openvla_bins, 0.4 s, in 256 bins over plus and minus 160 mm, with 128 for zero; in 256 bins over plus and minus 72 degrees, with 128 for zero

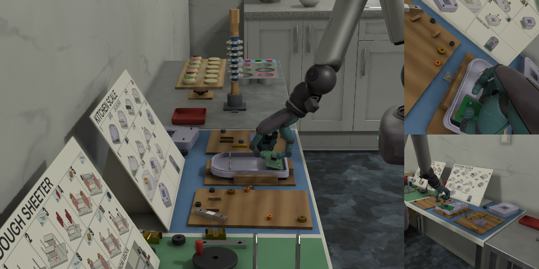R 176 64 1586, 1 95 32, -100 -1 7, 12, tips 17 28 107, 17 67 109, 6 43 74, -10 40 66, -21 39 59. Base. Camera 641, -2 -94 -33

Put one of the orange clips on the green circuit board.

118 154 56 129 133 129 31 128 128 127 128 128 128 128 128 128 128 128 128 128 128 128 128 128 128
